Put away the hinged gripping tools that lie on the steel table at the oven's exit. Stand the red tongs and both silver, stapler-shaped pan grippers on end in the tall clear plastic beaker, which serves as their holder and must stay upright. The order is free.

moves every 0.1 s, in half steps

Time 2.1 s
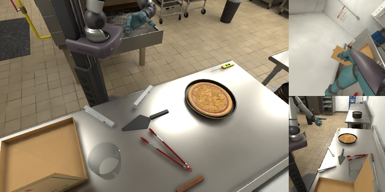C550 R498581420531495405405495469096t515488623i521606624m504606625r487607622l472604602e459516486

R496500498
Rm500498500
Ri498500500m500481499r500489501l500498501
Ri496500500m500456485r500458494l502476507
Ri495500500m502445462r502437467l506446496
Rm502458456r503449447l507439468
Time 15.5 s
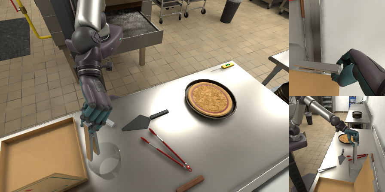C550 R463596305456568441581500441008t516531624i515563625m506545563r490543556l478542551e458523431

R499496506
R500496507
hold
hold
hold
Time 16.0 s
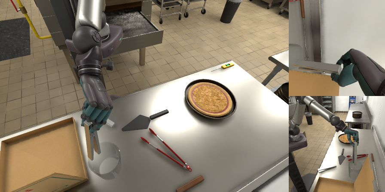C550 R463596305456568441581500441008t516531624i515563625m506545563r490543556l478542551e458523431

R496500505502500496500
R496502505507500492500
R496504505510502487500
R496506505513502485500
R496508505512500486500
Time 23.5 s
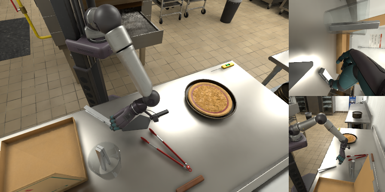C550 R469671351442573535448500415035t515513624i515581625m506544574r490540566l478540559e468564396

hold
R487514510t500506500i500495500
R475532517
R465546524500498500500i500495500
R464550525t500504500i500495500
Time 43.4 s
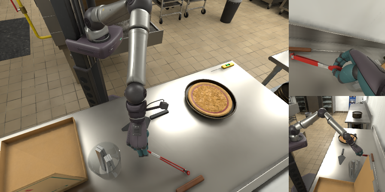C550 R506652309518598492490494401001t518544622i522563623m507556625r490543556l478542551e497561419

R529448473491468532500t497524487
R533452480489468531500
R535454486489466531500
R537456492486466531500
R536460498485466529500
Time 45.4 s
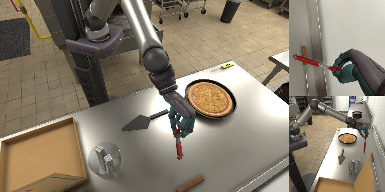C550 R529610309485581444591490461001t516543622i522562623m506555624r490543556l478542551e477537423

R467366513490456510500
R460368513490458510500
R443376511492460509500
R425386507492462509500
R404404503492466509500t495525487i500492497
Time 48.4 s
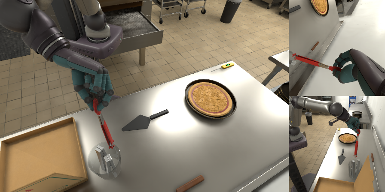C550 R472575307513574434595511530001t515542623i522562623m506555624r490543556l478542551e437527418

R490546493
R486544488
R483544485
R485542487
R487540490
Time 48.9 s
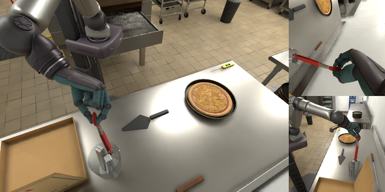C550 R469586304514574434594511532001t515542623i522562623m506555624r490543556l478542551e435531414

R492538496
R496530501
R498518504
R498508504
hold
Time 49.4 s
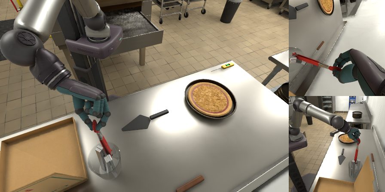C550 R469592303514574434594511532001t515542623i522562623m506555624r490543556l478542551e434532412

hold
hold
R500508503
R501520502
R502540503
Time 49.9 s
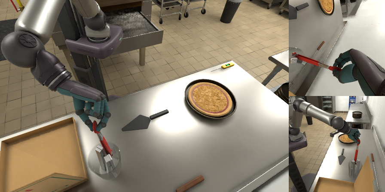C550 R469594303514574434594511532001t515542623i522562623m506555624r490543556l478542551e434532412

R502556503
R502570506
R500576507498500501500
R500580507
R500580507
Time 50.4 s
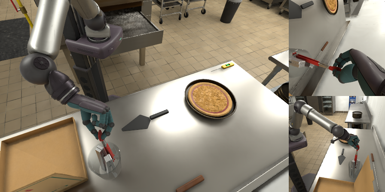C550 R469609303513574434594511532001t515542623i522561623m506555624r490543556l478542551e433535409

R502578506
R503576508e501522479
R502560506
R499546506
R500530503
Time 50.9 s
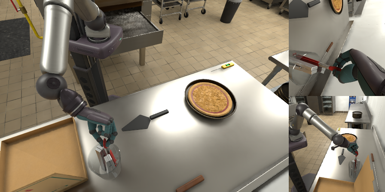C550 R470624304513574434594511532001t515542623i522561623m506555624r490543556l478542551e433539405

R498522504
hold
R498504504
hold
hold
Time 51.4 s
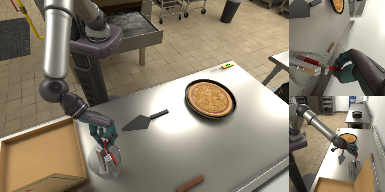C550 R470628304513574434594511532001t515542623i522561623m506555624r490543556l478542551e432541404

hold
Rt497519491i500495499m499485492
Rt498507497i500498499m500495497
Rt500499500i500501500m500501500
Rt500497500i500503500m500503500
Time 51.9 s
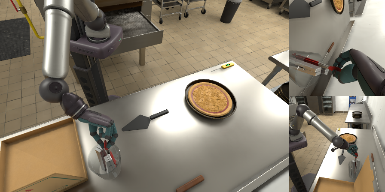C550 R470628304513574434594511532004t516540623i523563623m506557625r490543556l478542551e432541404

Rt499495500i500505500m500504500
Rt498477501i500521502m500518500r500498504l500498504
R500498503t498462499i501535502m500534498r500499504l500499503
Rt499451496i500532502m500542496r500498507l501498506
Rt499459493i501520500m500536494l501500503
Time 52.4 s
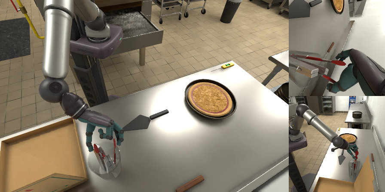C550 R470628304513574434594511532091t515493623i523600626m506599623r490541562l478540556e432541404

Rt500482497i500504500m500516498r500500504l500500503
Rt500505502i500497500m500497502r500500502l500500502
Rt500514504i500496500m500489504r500500502
Rt500512503i500498499m500490503
Ri501502498r500500502l501500501
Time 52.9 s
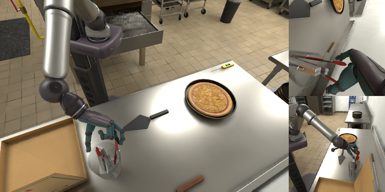C550 R470628304513574434594511532087t515495624i523594628m506599625r490540565l478540558e432541404

R500496503i501504498r500500501
R499486506i501504497
R497472510i500504498l500499501
R497454515
R496440521
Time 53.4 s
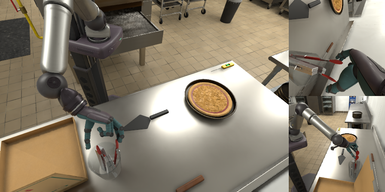C550 R469623306513574434594511532087t515495624i524598626m506598625r490540566l478539560e433538405

R494420532
R491406544
R488396560
R483396573
R482406582
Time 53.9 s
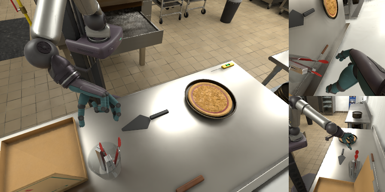C550 R467602317513573434594511532087t515495624i524598626m506598625r490540566l478539560e432527419

R481418587
R483434581
R488448570
R491468544
hold
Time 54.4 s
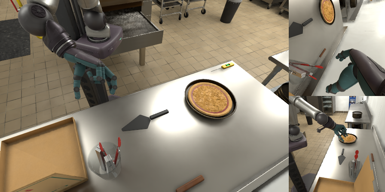C550 R464590331513573434594511532087t515495624i524598626m506598625r490540566l478539560e432517436

hold
hold
hold
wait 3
R500498500
hold
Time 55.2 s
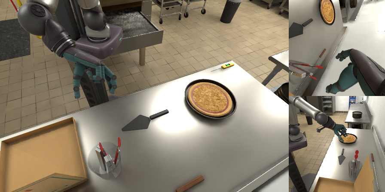C550 R464590331513574434594511532087t515495624i524598626m506598625r490540566l478539560e432517437

hold
R500500503
hold
hold
hold
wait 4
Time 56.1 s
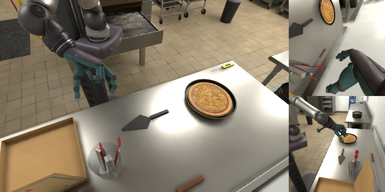C550 R464590331513574434594511532087t515495624i524598626m506598625r490540566l478539560e432517437

hold
hold
hold
hold
hold
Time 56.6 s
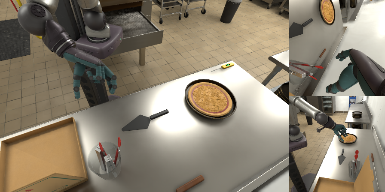C550 R464590331513574434594511532087t515495624i524598626m506598625r490540566l478539560e432517437

done
